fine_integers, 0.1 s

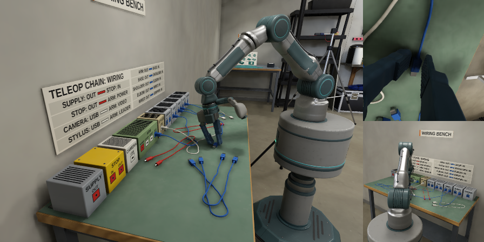R 368 469 841, -27 -3 -96, -96 -8 28, 23. Base. Camera 91 1285 1239, 46 -82 -34, -87 -49 0
36758,46907,84064,21528,-19721,-2709,2320,0,0,0

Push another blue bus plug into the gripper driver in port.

36709,46919,83505,21585,-19766,-2668,1919,-1,-16,3
